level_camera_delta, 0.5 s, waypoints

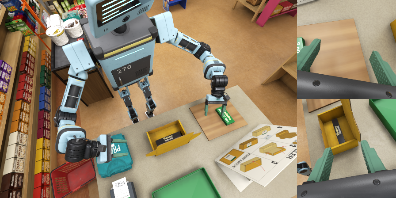R -165 673 133, 78 61 15, 18 1 -98, 50. L 349 823 359, -4 77 -64, -100 -1 5, 88. Base. Camera 951, -7 86 51, 100 8 0

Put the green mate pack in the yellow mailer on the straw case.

R500500500500500500500 L600491541501453500500
